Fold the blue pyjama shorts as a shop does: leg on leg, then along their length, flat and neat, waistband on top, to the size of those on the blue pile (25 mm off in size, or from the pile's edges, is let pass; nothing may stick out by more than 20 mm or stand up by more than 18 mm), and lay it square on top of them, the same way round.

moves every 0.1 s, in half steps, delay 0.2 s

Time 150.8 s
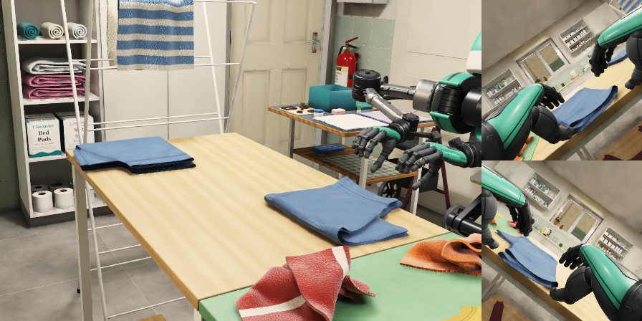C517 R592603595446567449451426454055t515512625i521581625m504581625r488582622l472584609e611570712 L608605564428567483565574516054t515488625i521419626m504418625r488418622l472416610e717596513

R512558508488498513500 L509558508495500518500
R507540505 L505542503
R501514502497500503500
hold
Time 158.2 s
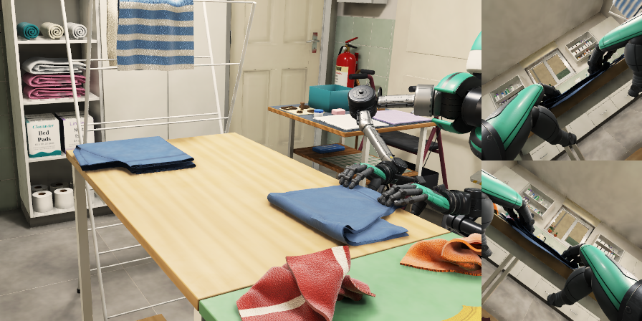C517 R582625589440557444459418461080t515500625i521595625m504595625r488595622l473595607e607582702 L599627560420556481555583513080t515500625i521405626m504405625r488405622l473406607e716608518

R508504506m500496500 L511502506i500505500m500503500
R511502506 L510502505
R511502506 L510502505
R508504506 L510502505m500503500
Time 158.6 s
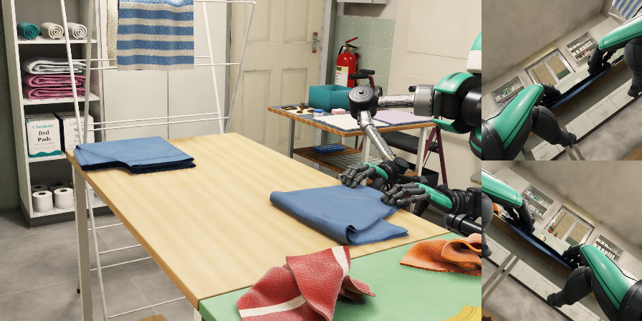C517 R584625590440557444459418461080t515500625i521594625m504594625r488595622l473595607e607582703 L601627561420556481555583513079t515500625i521406625m504406625r488405622l473406607e717608518

R510504505 L510502505i500505501
R510502505 L510502505
R507502505
L504502502
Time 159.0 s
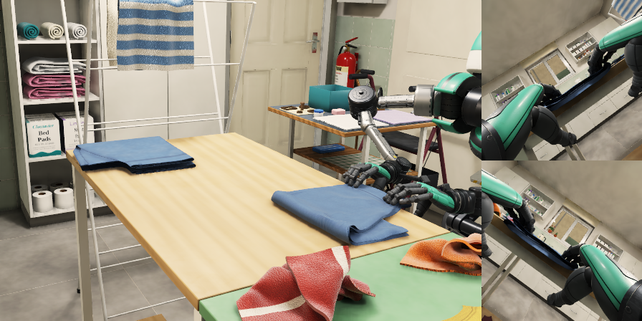C517 R586625591440557444459418461080t515500625i521594625m504594625r488595622l473595607e607583704 L603627562420556481555583513079t515500625i521406625m504406625r488405622l473406607e718609518

R501504502i500497501
hold
Rt500499500i500496501 Lt500501500m500503500r500499500l500501500
Rt501500500i500499500m500499500r500495500l500497501 Lt501500500i500502500m500501500r500505500l500502501
R501502502t501511501i500494501m500496500r500494500l500496502 L501502502t501490501i500506501m500503500r500507500l499503501
